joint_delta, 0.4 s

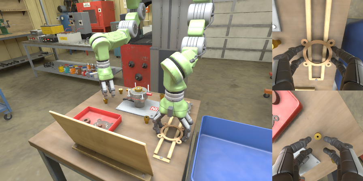R joints -5 -35 83 44 143 112 -80, 438 -165 875, 0 0 -100, -65 -76 0, 32, tips 19 -24 146, 18 24 147, -18 24 146, -18 -24 147. L joints 0 13 17 69 138 122 49, 539 199 840, 0 0 -100, -1 100 0, 80, tips 18 47 147, 18 -48 147, -18 -48 147, -18 48 147. Torso joints 792. Base. Camera 973 296 1251, -77 -42 -47, -45 89 -5

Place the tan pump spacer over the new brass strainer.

R500500500500500500500499t500500500i500500500m500500500r500500500 L500500500500500500500479t500495500i500509500m500510500r500490500 B500500500
